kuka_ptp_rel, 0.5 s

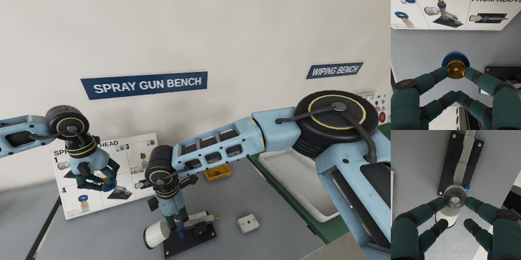R joints 116 5 -111 104 -67 68 59, 353 52 188, 0 0 -100, -85 -52 0, 24, tips 19 -20 131, 19 20 131, -19 20 131, -19 -20 131. L joints 132 61 -124 113 -71 86 -29, 428 267 260, 0 0 -100, 25 -97 0, 18, tips 19 17 130, 19 -17 130, -19 -4 125, -19 5 125. Torso joints 762. Base. Camera 143 -4 633, 84 -6 -54, -7 -100 0

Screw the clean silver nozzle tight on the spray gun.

R: PTP_REL {A1 -4.73, A2 5.29, A3 3.73, A4 4.26, A5 -5.53, A6 4.15, A7 -60.16}
R: GRIP(23.5)
L: PTP_REL {A1 -0.07, A2 0.02, A3 -0.05, A4 0.03, A5 -0.08, A6 -0.09, A7 0.00}
L: GRIP(3.1)
